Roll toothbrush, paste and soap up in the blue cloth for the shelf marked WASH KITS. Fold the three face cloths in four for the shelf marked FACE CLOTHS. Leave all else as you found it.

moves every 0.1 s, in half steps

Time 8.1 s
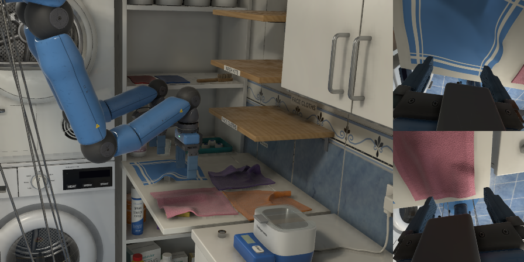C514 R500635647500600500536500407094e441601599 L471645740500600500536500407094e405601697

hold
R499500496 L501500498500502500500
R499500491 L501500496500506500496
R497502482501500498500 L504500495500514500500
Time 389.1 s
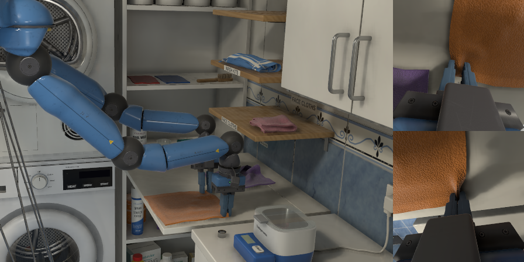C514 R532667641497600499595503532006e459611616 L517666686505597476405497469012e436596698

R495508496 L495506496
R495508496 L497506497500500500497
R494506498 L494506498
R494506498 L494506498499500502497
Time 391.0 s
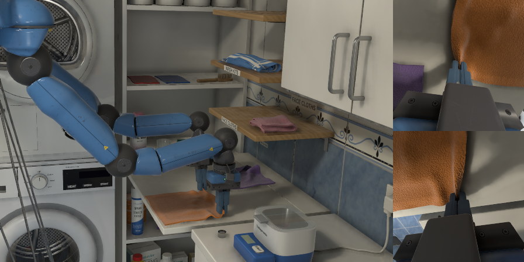C514 R529664639500600500594500533006e453616614 L514663685508597478406500467004e428607697

R481464494503496490500 L479466493504494489500
R482466492504498487500 L477466495506494487500
R480468491505500485500 L475468494509496486500
R476468490505500483500 L473470492509496486500
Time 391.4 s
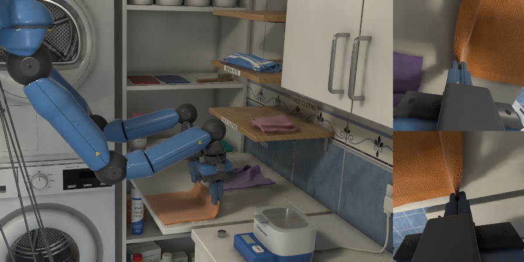C514 R525656638509600503593491535006e446622612 L509656684518597482408510463004e419616695

R472468489507500483500 L471470491509496486500
R470474488507500483500 L469474490509496484500
R470480488507500483500 L468482490509496484500
R470488488507500483500 L468490490511496485500
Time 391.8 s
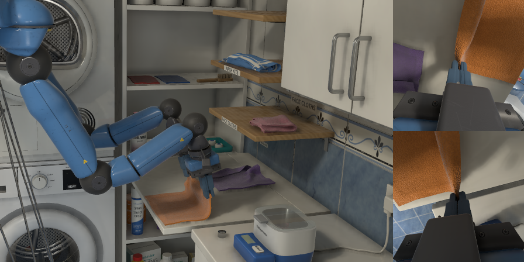C514 R518649635523597509591475534006e436628608 L501649682531595490411525461004e409623693

R469496486507500483500 L468498490512496483500
R467502485506500481500 L466502489512496481500
R464502487507500479500 L464502489514496481500
R464502487509500480500 L464502489514496481500
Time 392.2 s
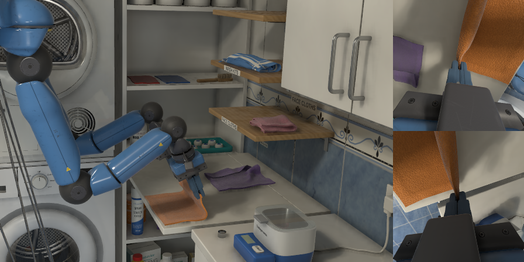C514 R510649633537592513586460533006e422634603 L494649679544590499417540462004e396630691

R465504485509500480500 L464502489514496483500
R467506485509500480500 L464504489514496483500
R468508488509500480500 L468508490512498481500
R470512488509500480500 L469514490512498481500
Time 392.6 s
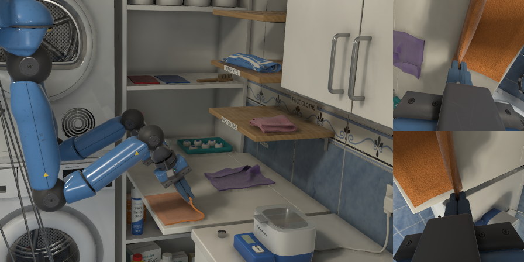C514 R503650630551584519579446530006e405637598 L486650677555583509424554464004e383634690

R472518489508500482500 L469520490514498483500
R474524490506500481500 L471524491514498483500
R474528490506500481500 L473528492514498483500
R476528490508500482500 L473528492514498483500
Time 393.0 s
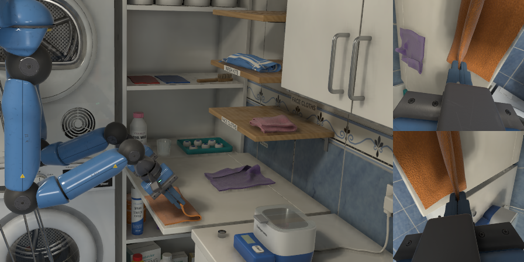C514 R497655628562575523570433526006e388637592 L480655675565574517432567469003e371637692

R478528489508500482500 L475528492514498483500
R480528490505500483500 L479528493511498485500
R482526492505500485500 L481526494511498487500
R487520494504500489500 L487520496507498490500
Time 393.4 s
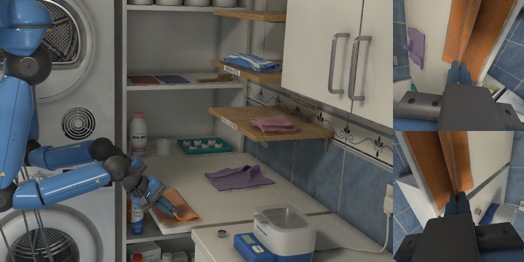C514 R492661626571565527560424523006e374635589 L475661673573564524441577474003e362638695

R493514496502502492500 L490514497506500494500
L496506499
R500502500501500498500
hold
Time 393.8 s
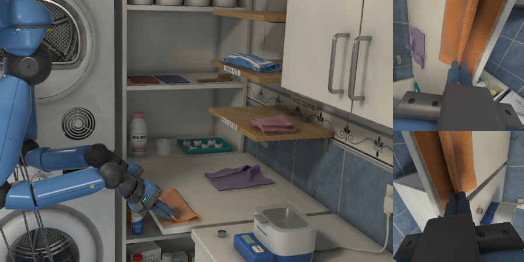C514 R491663626574562527558421522006e371634588 L473663673575561525443579476003e360638696

hold
R497500497500500500513 L497500501500498500514
R495500496 L494500498
L496500499
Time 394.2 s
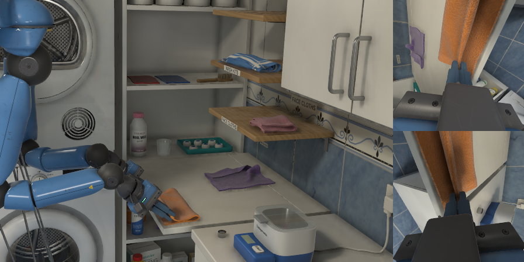C514 R491663625574562528557421522013e371633588 L473663673574562526443579476003e360638696

hold
hold
hold
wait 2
R495496496 L494498498
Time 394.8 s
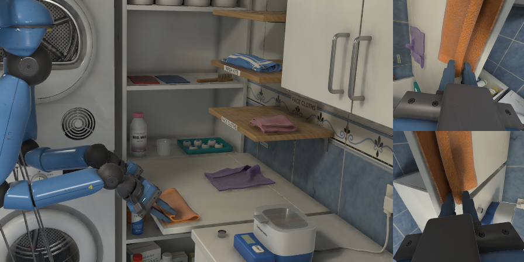C514 R491663625574561527557421522019e371633588 L473663673574562526443579476017e360638696

R488492492 L488494498
R483486486 L482490498
R480482483501500503504 L477486499500500500503
R485482483504504508500 L479484502
